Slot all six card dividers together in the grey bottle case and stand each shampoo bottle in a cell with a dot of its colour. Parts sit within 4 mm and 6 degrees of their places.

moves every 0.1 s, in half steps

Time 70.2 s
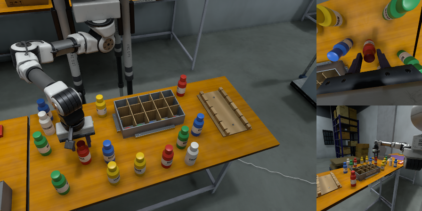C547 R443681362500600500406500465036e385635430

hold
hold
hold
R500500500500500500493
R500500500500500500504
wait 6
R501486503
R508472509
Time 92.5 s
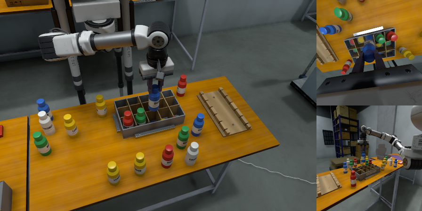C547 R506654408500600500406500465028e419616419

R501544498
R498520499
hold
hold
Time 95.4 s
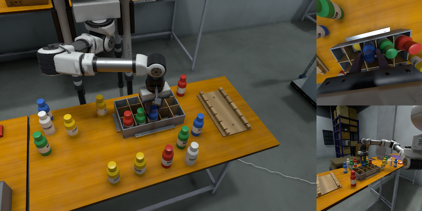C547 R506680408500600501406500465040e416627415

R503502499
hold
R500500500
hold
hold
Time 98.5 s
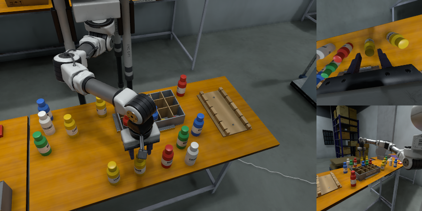C547 R496675352500600500406500465048e429631411

R498540499
R500526500
R502512501
hold
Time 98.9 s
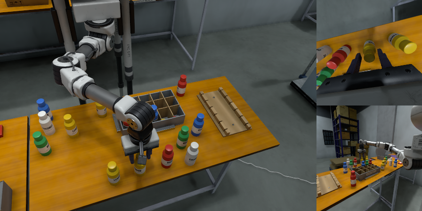C547 R495681352500600501406500465048e428634410

R500500500
R500500500500500500474
hold
hold
hold
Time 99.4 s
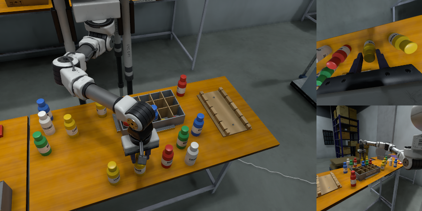C547 R495681352500600500406500465031e428634410

hold
hold
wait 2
R500488500
R501470503
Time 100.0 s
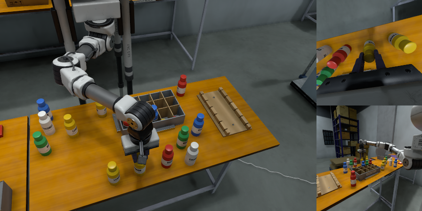C547 R495680352500600501406500465028e428634411

R505444512
R509424524
R518416548
R527422567
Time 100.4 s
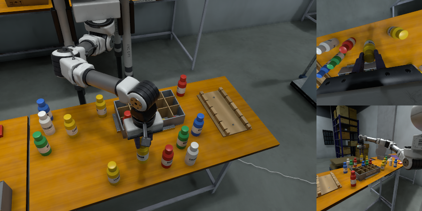C547 R498664359500600500406500465028e429627412

R532436584
R535448593
R536454598e496474511
R538456598e501476511
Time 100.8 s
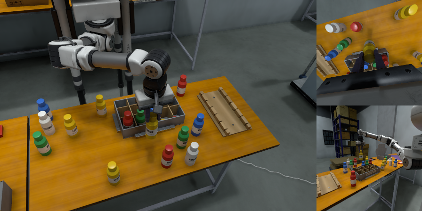C547 R505653378500600500406500465028e427619416

R538456598
R538456598
R538460598
R538468596
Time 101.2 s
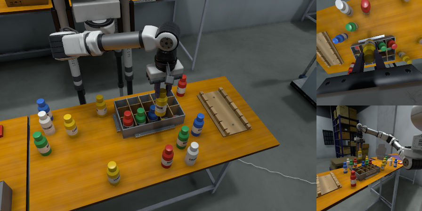C547 R513645399500600500406500466028e429613418

R534496584
R526526569
R518558543
R510572522
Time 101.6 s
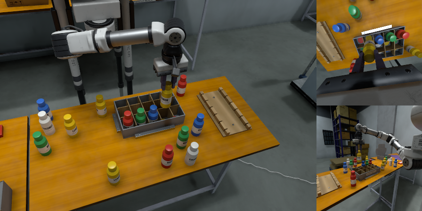C547 R518652412500600500406500466028e431612419

R504564508
R499542502
R500518500
hold
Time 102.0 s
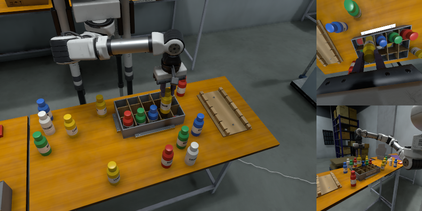C547 R518660412500600501406500466028e430616417

hold
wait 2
R501510498
R501522498
R500536500
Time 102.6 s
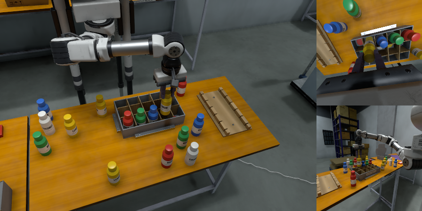C547 R519662412500600501406500465028e430617416

R500546500
R500558500
R500562500
R500552500
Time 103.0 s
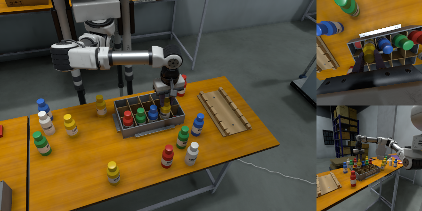C547 R519675412500600501406500465028e429621414

R500538500
R500524500e498520493
R500516500e500516494
R500508500e499508497
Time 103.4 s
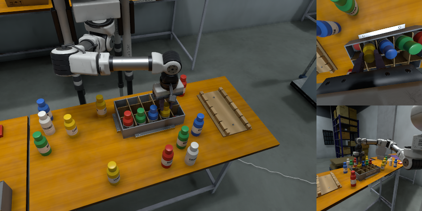C547 R519680412500600501406500465028e428625413

R500502500
hold
hold
hold
R500500500
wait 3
R500500500500500500512
hold
R500502500
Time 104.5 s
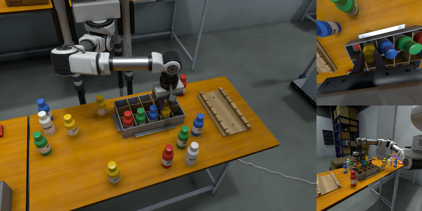C547 R519680412500600501406500465028e428625413

hold
hold
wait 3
R501488498
R503472497
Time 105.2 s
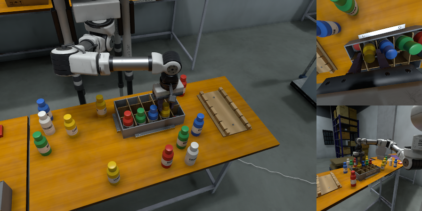C547 R519679412500600501406500465040e428625413

R508450488
R516436476500500500508
R530442451
R543460430
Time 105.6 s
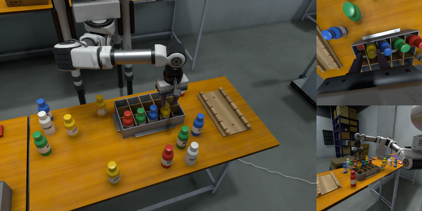C547 R522668406500600500406500466040e433621414

R552484416
R554500410
R550510417
R540516433
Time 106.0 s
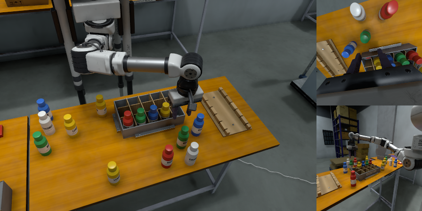C547 R533666389500600501406500466048e448623413

R524520457
R511524480
R502518492
hold
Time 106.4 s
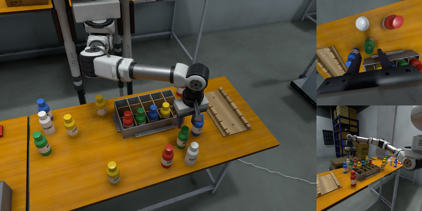C547 R536670383500600501406500466048e452625413

R502500501
hold
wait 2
R500512500
R500524500
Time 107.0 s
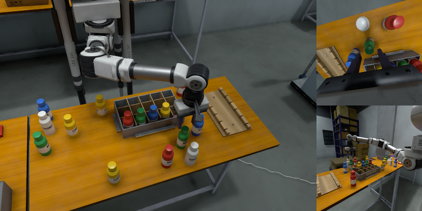C547 R537671383500600500406500465048e452626413

R500540500
R500546500
R500540500
R500526500
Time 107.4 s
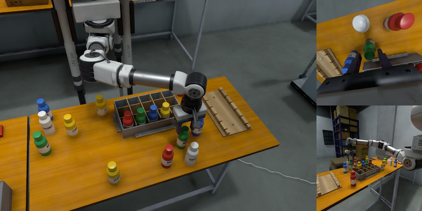C547 R537679383500600500406500465048e451629411

R500512500
hold
hold
R500500500499500502474
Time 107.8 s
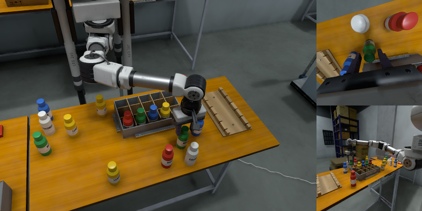C547 R536681383500600500406500465048e451630411

hold
R500500500500500500500
hold
hold
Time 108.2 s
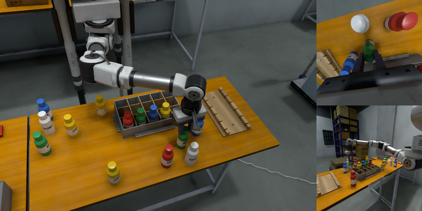C547 R536681383500600500406500466028e451630411

hold
hold
R500500500500500500494
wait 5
R502490501
R501476503
R499450508
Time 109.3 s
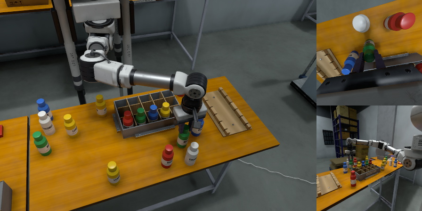C547 R537679383500600500406500465028e452629411

R496428513
R493412527
R491410541
R487418559
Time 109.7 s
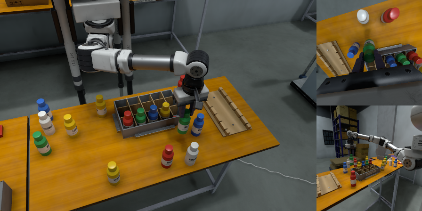C547 R535660390500600500406500466028e451621414

R483428572
R481444586
R479456592
R479466598e472478510
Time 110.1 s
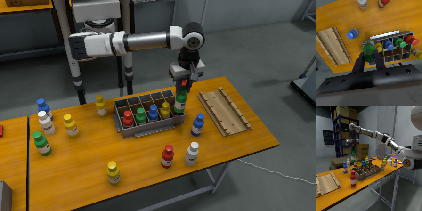C547 R531649408500600500406500466028e445612418

R479476598e479496502
R479498592e484516491
R483520581e487520489
R488544557
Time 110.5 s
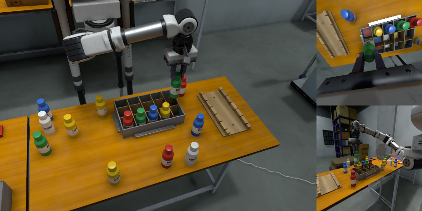C547 R527649425500600500406500466028e441614417

R493560536
R497554516
R500536506
R500516500
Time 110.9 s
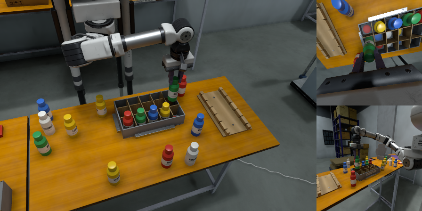C547 R527659429500600500406500466028e439617415

hold
hold
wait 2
R502510501
R502522501
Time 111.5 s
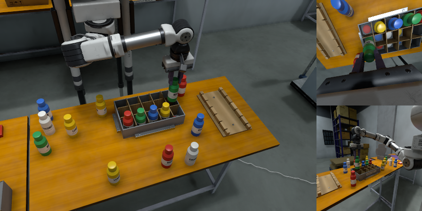C547 R527660429500600500406500466028e439618415

R502536501
R500546500
R500558500
R500562500
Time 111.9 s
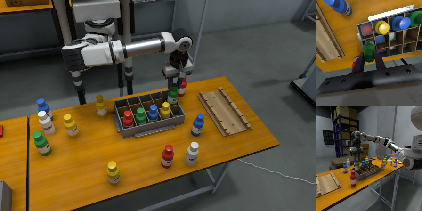C547 R527670430500600500406500466028e439622414

R500554500
R500538500
R500524500
R500516500
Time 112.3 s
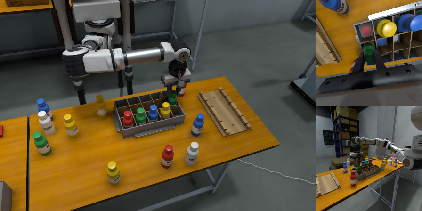C547 R527679430500600500406500466028e438625412

R500508500
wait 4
R500504500500500500512
hold
R500502500
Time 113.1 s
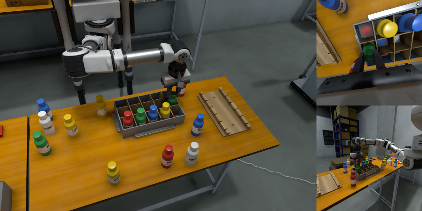C547 R527680430500600500406500466028e438626412

hold
hold
hold
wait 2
R500490500
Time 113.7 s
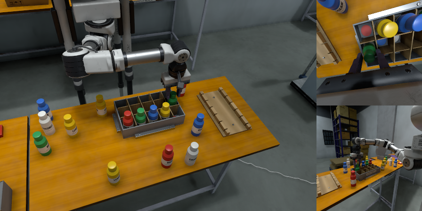C547 R527680430500600500406500466040e438626412

R500476500
R504456493
R514442483500500500508
R532446466
